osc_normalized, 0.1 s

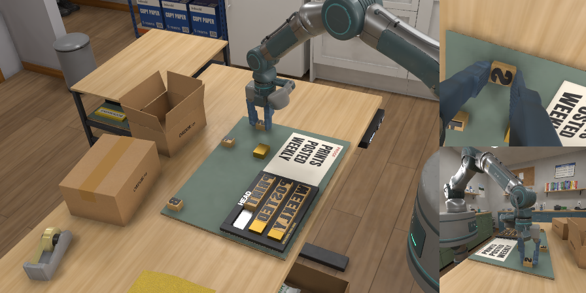R 586 -424 29, 0 0 -100, -95 31 0, 35. Base. Camera 362 856 982, 23 -75 -62, -97 -21 -10

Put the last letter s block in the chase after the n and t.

[0.001, -0.001, 0.074, 0.000, 0.000, 0.000, 0.36, 0.000, 0.000, 0.000]
